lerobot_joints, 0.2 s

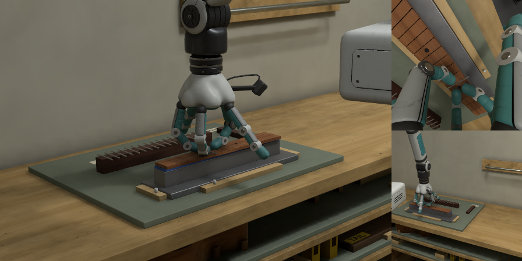R joints 8 43 113 1 24 -84, 531 -61 65, 0 0 -100, 25 97 0, 17, tips 0 -17 133, 109 -36 132, 10 13 133, -10 13 133, -113 -36 129. Torso joints 871. Base. Camera -119 904 415, 55 -79 -26, -82 -57 -2
{"j1.pos": 7.6, "j2.pos": 43.0, "j3.pos": 112.6, "j4.pos": 0.8, "j5.pos": 24.2, "j6.pos": -84.1, "grip.pos": 11, "thumb_x.pos": 0.0, "thumb_y.pos": -16.8, "thumb_z.pos": 132.5, "index_x.pos": 109.4, "index_y.pos": -35.6, "index_z.pos": 132.4, "middle_x.pos": 10.1, "middle_y.pos": 13.3, "middle_z.pos": 132.8, "ring_x.pos": -10.2, "ring_y.pos": 13.0, "ring_z.pos": 132.9, "little_x.pos": -113.1, "little_y.pos": -36.5, "little_z.pos": 129.0, "t1.pos": 870.5, "forward.pos": 0.0, "left.pos": 0.0, "turn_left.pos": 0.0}

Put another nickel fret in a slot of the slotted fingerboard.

{"j1.pos": 7.6, "j2.pos": 43.0, "j3.pos": 112.5, "j4.pos": 0.8, "j5.pos": 24.2, "j6.pos": -84.1, "grip.pos": 12, "thumb_x.pos": 0.0, "thumb_y.pos": -17.8, "thumb_z.pos": 132.5, "index_x.pos": 113.4, "index_y.pos": -36.7, "index_z.pos": 128.3, "middle_x.pos": 11.0, "middle_y.pos": 14.5, "middle_z.pos": 132.9, "ring_x.pos": -10.9, "ring_y.pos": 14.2, "ring_z.pos": 132.9, "little_x.pos": -112.7, "little_y.pos": -36.2, "little_z.pos": 129.5, "t1.pos": 870.5, "forward.pos": 0.0, "left.pos": -0.1, "turn_left.pos": 0.0}
